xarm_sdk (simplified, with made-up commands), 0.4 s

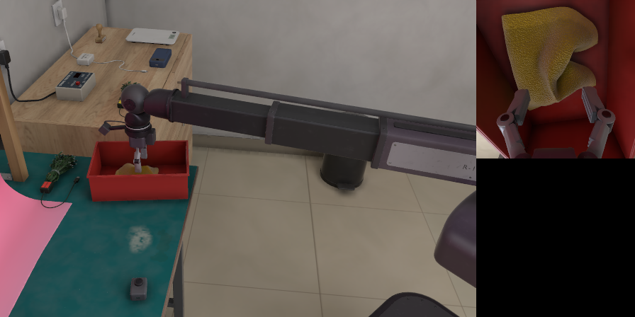R 810 524 814, -1 0 -100, 71 -70 -1, 56. Camera -91 1018 1531, 60 -57 -57, -66 -75 6
arm.set_servo_cartesian([810.1, 524.5, 813.7, -179.7, 0.3, 45.5])
arm.set_gripper_position(685)

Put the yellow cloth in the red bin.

arm.set_servo_cartesian([810.0, 524.7, 852.6, -179.7, 0.3, 45.4])
